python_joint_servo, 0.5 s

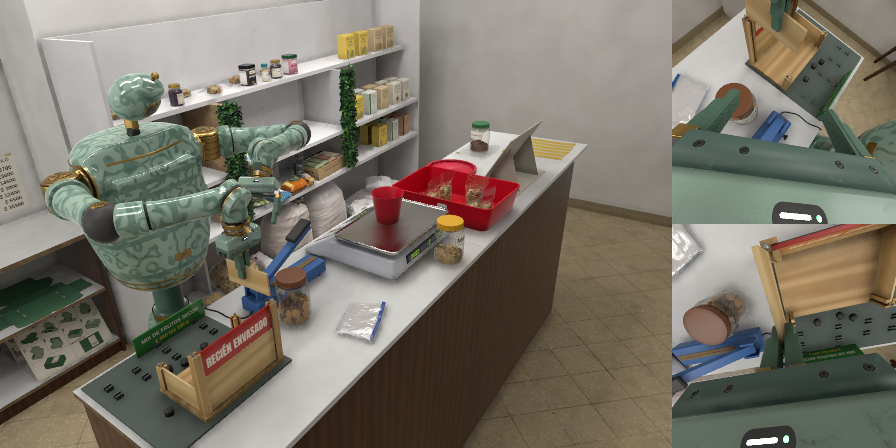R joints 95 17 -91 77 129 -111 96, 505 -69 247, 1 0 -100, 0 -100 0, 4. L joints 88 57 -81 132 100 -62 31, 388 90 307, 31 -62 -72, -90 -45 0, 110. Torso joints 529. Base. Camera 1422 -816 942, -56 70 -44, 79 61 -5
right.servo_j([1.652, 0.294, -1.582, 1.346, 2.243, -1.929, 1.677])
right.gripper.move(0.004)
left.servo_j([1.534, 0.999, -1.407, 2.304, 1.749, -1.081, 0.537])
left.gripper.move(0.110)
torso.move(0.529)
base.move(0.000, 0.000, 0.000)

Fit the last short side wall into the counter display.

right.servo_j([1.631, 0.304, -1.584, 1.347, 2.231, -1.919, 1.663])
right.gripper.move(0.000)
left.servo_j([1.534, 1.000, -1.406, 2.305, 1.749, -1.080, 0.537])
